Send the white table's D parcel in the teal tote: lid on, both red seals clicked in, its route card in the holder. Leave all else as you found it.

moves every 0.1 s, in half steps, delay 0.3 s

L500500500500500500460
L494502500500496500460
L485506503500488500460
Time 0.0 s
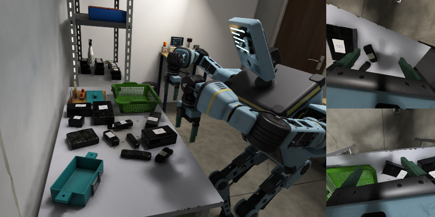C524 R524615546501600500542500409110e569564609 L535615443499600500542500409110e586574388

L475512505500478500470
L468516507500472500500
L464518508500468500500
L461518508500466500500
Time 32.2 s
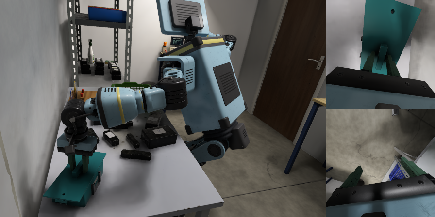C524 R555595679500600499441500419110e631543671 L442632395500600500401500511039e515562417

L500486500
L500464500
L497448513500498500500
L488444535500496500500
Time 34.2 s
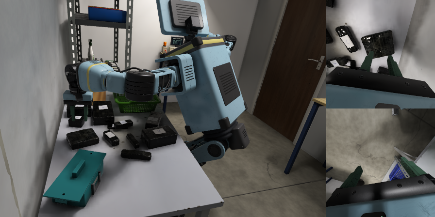C524 R555595679500600500441500419110e631543671 L420620464500600499401500485040e487560423

L469502597500490500500
L467502596500490500500
L469504597500490500500
L469502597500490500500e434528570
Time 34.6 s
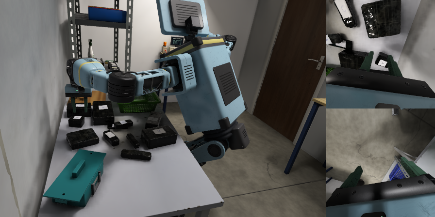C524 R555595679500600500441500419110e631543671 L413621485500600500403500476040e471566431

L469502597500490500500e440518572
L469502597500488503500e445516576
L469502597499488502500
L469502597500490500500
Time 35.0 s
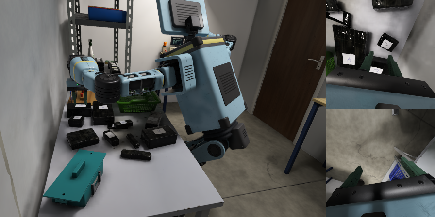C524 R555595679500600500441500419110e631543671 L405621507501600500405501469040e455573445

L469500597502490501500
L469502597502490501500
L469502597500490500500
L469502597500490500500
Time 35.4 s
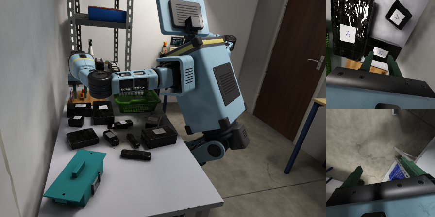C524 R555595679500600500441500419110e631543671 L398621529500600500408500461040e443577464

L469502597502490501500
L469502597502490501500
L468502594499490502500
L470504590499490502500
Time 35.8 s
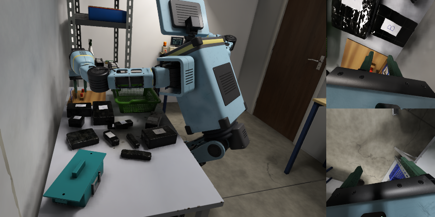C524 R555595679500600500441500419110e631543671 L391622550501600500411501453040e436579486

L476502577502492501500
L480502557502494501500
L487500534
L494500513
